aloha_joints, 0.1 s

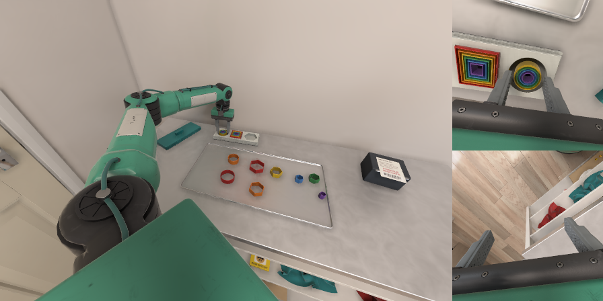R joints 146 80 -125 117 -73 104 -144, 431 -444 265, 0 0 -100, 0 100 0, 110. L joints 85 67 -92 66 91 -83 32, 609 642 41, -1 0 -100, -55 84 0, 48. Torso joints 552. Base. Head 48 41. Camera 111 63 552, 51 56 -66, 74 -67 0
[1.483, 1.177, -1.611, 1.150, 1.591, -1.454, 0.550, 0.44, 2.547, 1.393, -2.178, 2.040, -1.268, 1.819, -2.507, 1.00, 0.552, 0.000, 0.000, 0.000, 0.836, 0.712]

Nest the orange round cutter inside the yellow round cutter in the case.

[1.548, 1.201, -1.655, 1.217, 1.601, -1.476, 0.594, 0.44, 2.549, 1.393, -2.176, 2.040, -1.266, 1.821, -2.506, 1.00, 0.551, 0.000, 0.000, 0.000, 0.835, 0.712]
